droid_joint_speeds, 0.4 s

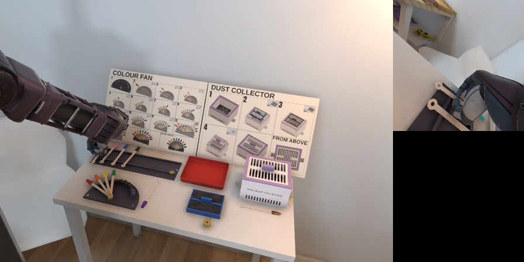R joints 14 45 -8 43 93 -56 -86, 410 -447 10, 0 0 -100, 81 58 0, 0, tips 15 28 91, 16 45 92, 5 37 55, -8 33 50, -17 32 45. Torso joints 810. Base. Camera -502 -142 722, 63 -56 -55, -64 -76 5

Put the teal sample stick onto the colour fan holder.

[-0.06, 0.04, 0.01, 0.13, -0.01, 0.00, 0.10, 1.00, 0.000, 0.000, 0.000, 0.000, 0.000, 0.000, 0.000, 0.000, 0.000, 0.000, 0.000, 0.000, 0.000, 0.000, 0.000, 0.000, 0.000, 0.000, 0.000]
